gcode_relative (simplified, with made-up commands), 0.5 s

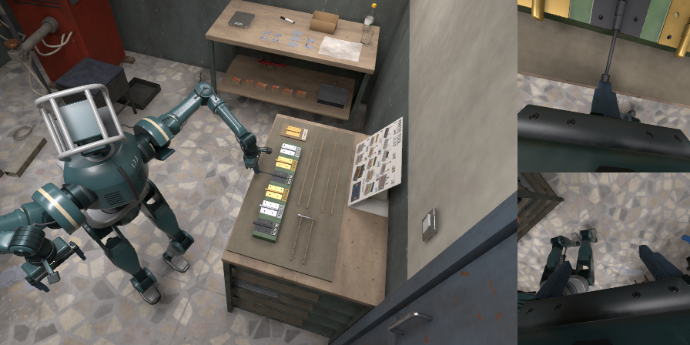R 255 -328 350, 0 0 -100, 0 -100 0, 110. L 338 531 47, 22 9 -97, 36 -93 0, 0. Base. Camera 888 -288 1317, -33 51 -79, 80 60 5

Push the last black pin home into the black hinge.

T2 G91 G1 X38.0 Y15.1 Z-0.2
